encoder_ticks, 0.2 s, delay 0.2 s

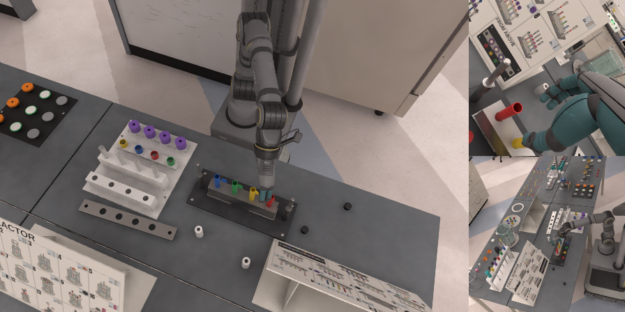R joints -16 -3 13 98 -9 51 16, 444 199 171, -4 -3 -100, 96 28 -4, 45, tips 13 10 104, 20 68 105, 5 68 106. Torso joints 377. Base. Camera 829 250 990, -47 -17 -86, -38 93 2
1871,2018,2193,3168,1943,2626,2225,45,13,10,104,20,68,105,5,68,106,377,0,0,2048

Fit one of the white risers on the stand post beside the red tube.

1873,2016,2191,3169,1947,2625,2220,45,13,11,104,20,68,105,5,68,106,377,0,44,2049
